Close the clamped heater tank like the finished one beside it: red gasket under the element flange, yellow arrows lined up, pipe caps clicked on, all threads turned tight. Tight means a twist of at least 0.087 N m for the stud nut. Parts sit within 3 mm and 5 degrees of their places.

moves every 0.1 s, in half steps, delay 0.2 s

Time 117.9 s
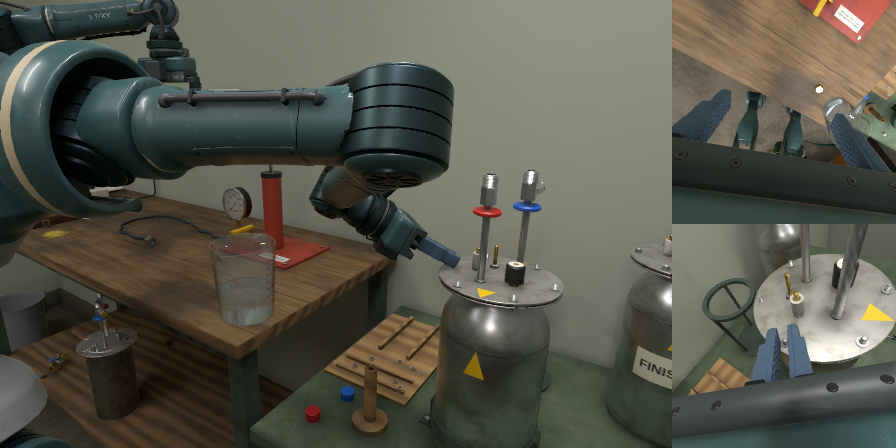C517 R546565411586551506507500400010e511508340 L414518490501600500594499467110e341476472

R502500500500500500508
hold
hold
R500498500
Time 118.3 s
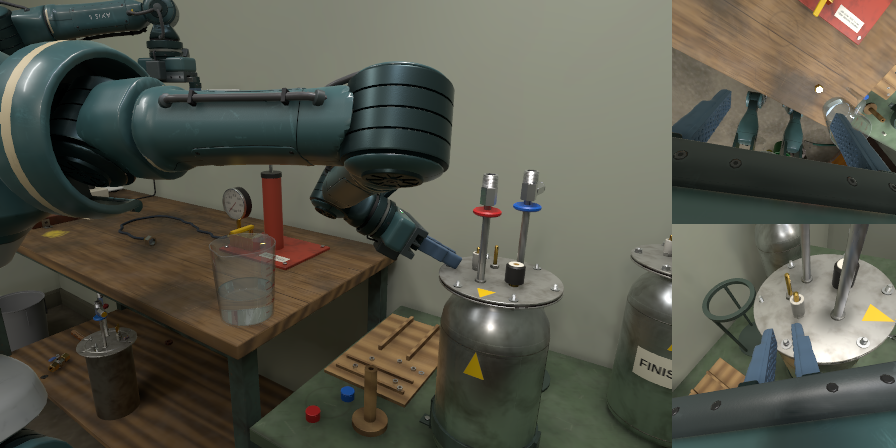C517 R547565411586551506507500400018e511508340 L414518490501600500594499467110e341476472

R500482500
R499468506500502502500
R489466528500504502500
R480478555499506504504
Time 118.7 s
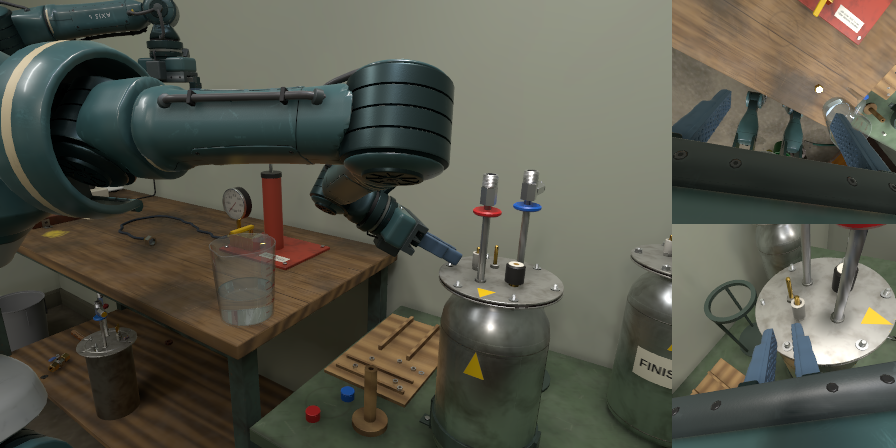C517 R547562412585552506507500400018e511508339 L414518490501600500594499467110e341476472

R477508575500508506500
R479542583500510508510
R490568574500510515500
R500586560501508521504
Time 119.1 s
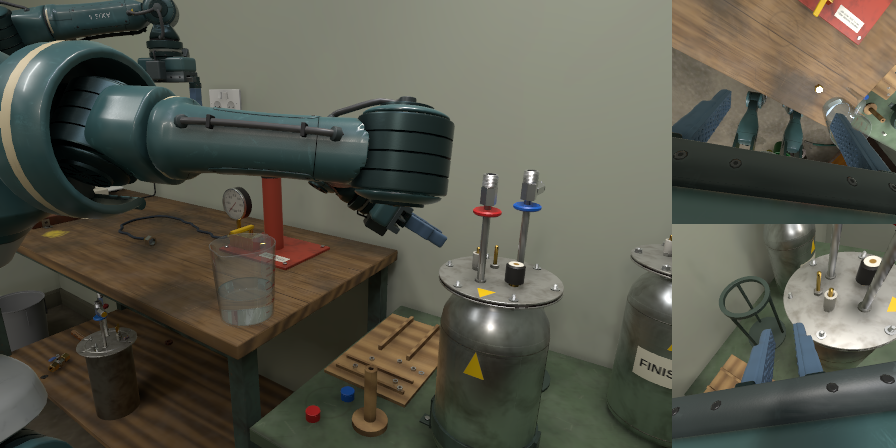C517 R542561424583555502502500400026e514516349 L414518490501600500594499467110e341476472

R509598546500510523500
R512604536500510523504
R514606528502510523500e491532543
R513606524503510521504
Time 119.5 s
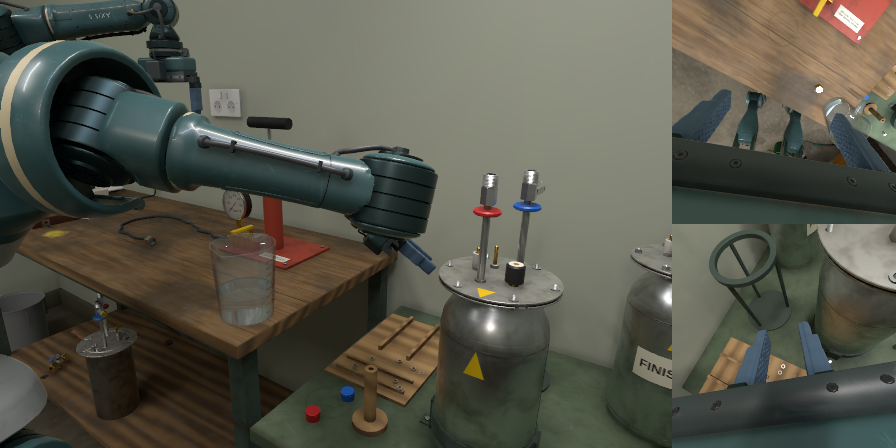C517 R543580437574567495494500400036e514529365 L414518490501600500594499467110e341476472

R511604521502512517500
R510606517502512515500
R508604516503512511500
R504604516502512509500
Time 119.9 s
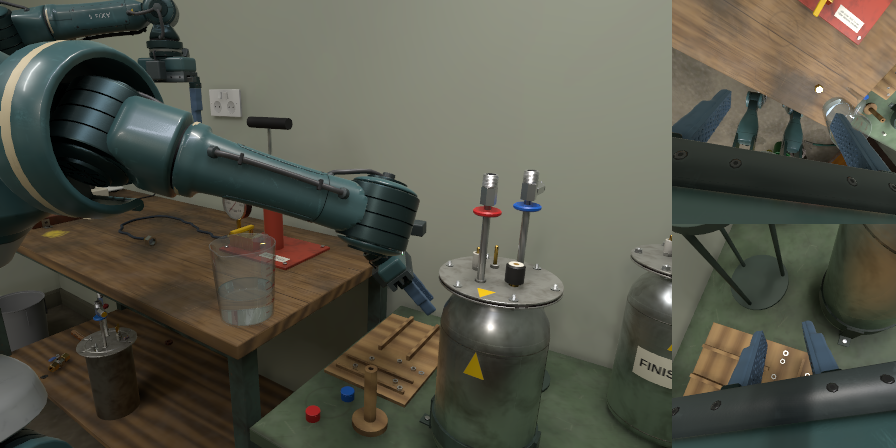C517 R546603442562578490485499401040e511537375 L414518490501600500594499467110e341476472

R503602513502510509500
R502592509502510507500
R501570504503508505500
R500548502503504505500
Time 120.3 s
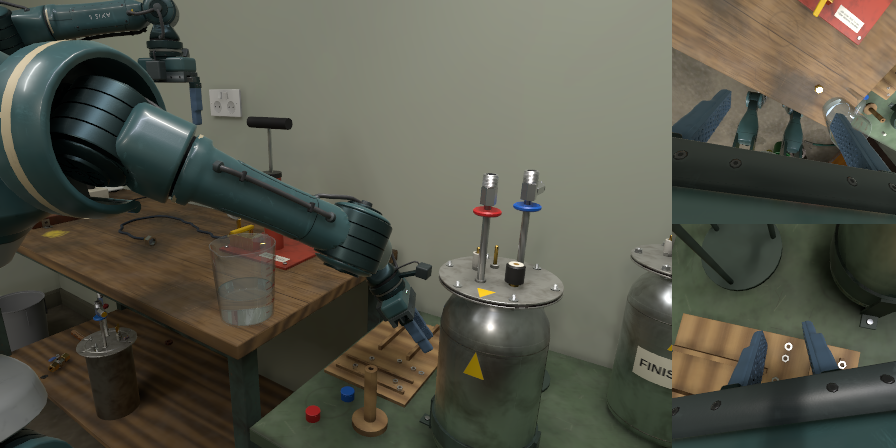C517 R547626445555582486476499403040e505548385 L414518490501600500594499467110e341476472

R502524500501502502500
R500508500
hold
hold
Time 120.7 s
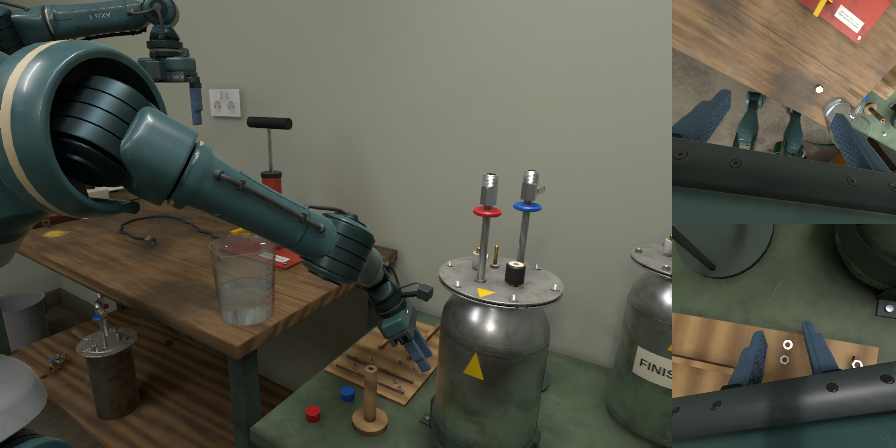C517 R547635445552584485472500404040e499553390 L414518490501600500594499467110e341476472

R500504502500500500491
R498510501500500500482
R495512503
R496514501500500500490
R498518501
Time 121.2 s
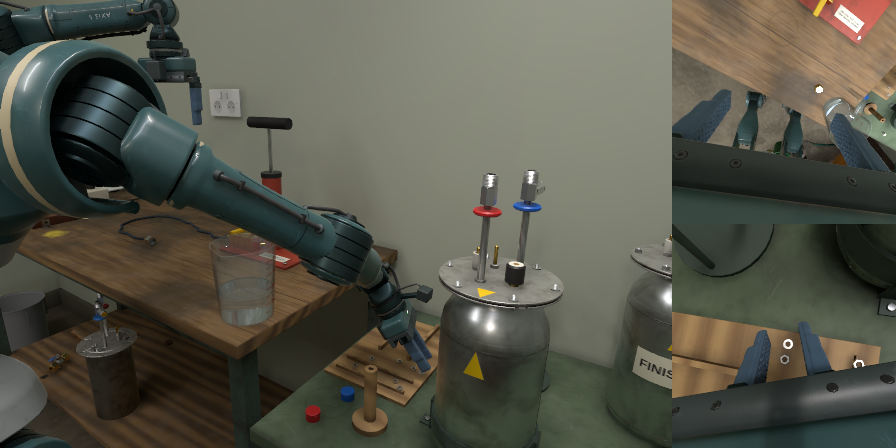C517 R547636445552584485472500404028e499553391 L414518490501600500594499467110e341476472

R498520500
R498514500
hold
hold
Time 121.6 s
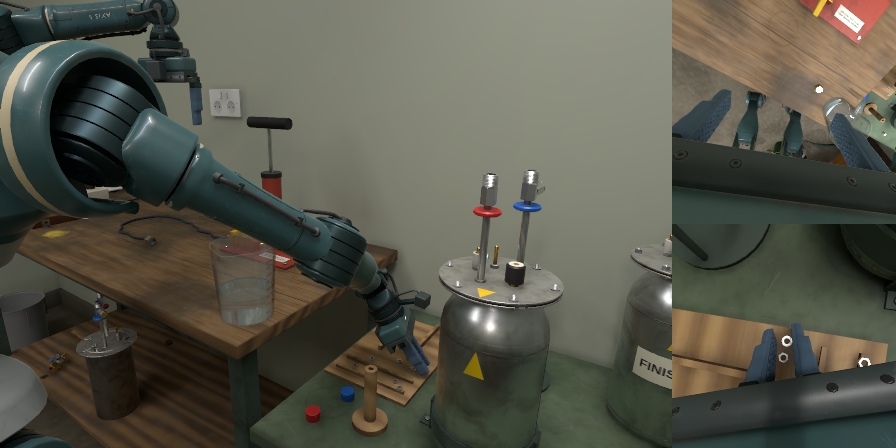C517 R546640446552584485472500404018e497555393 L414518490501600500594499467110e341476472

hold
R502500500
R502498500
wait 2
R500500498
R502502499500500500482
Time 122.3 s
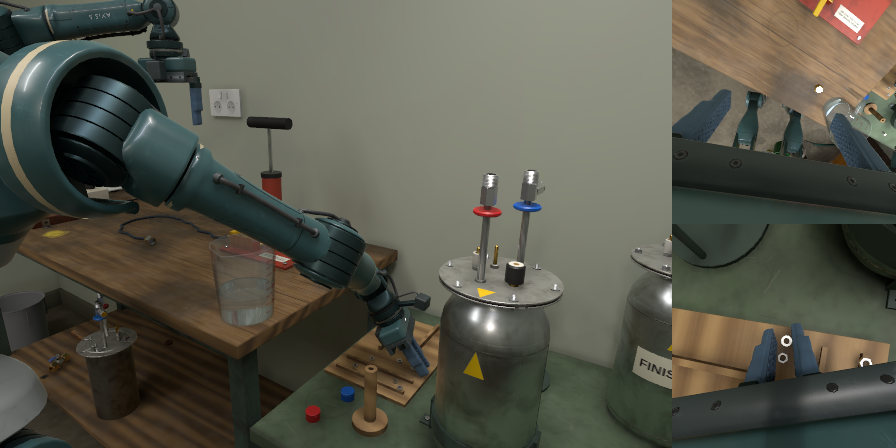C517 R546640446552584485472500404018e497555393 L414518490501600500594499467110e341476472

hold
hold
hold
hold
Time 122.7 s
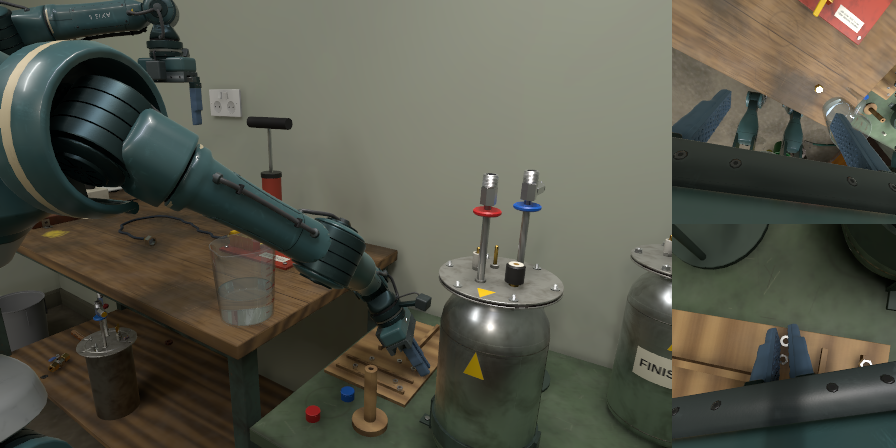C517 R546640445552584485472500404010e497555393 L414518490501600500594499467110e341476472

hold
R498482500
R500462500
R507440498500504500500
R511424497500506500500
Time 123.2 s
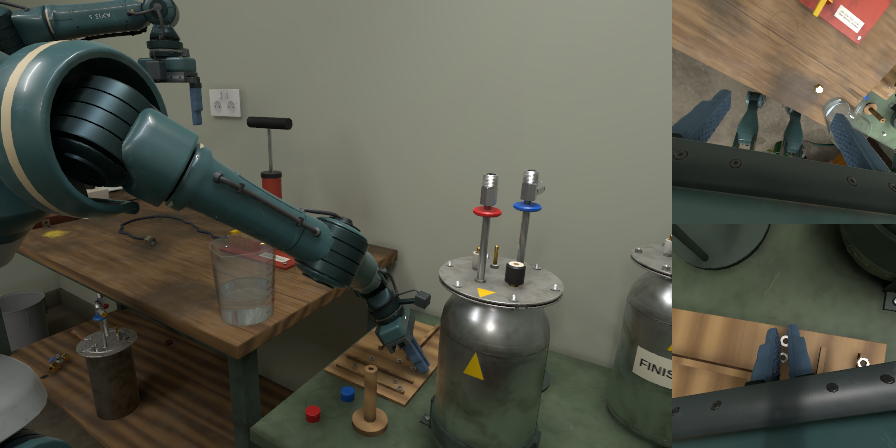C517 R546638445553584485473500404010e497555392 L414518490501600500594499467110e341476472

R518410494500506500500
R524402494500506500500
R531398493500506500500
R532400494e527452484
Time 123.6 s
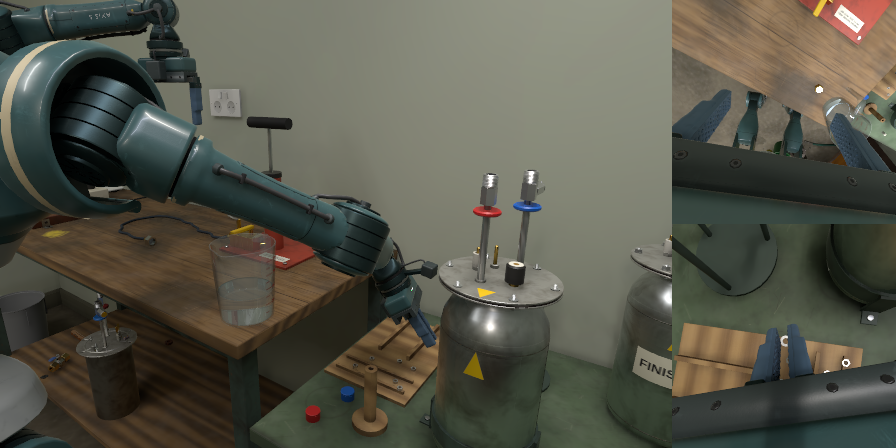C517 R549620445552584483469500405010e504548386 L414518490501600500594499467110e341476472

R536400495500504500500
R538400495
R539402493498504500500
R539404491498506500500
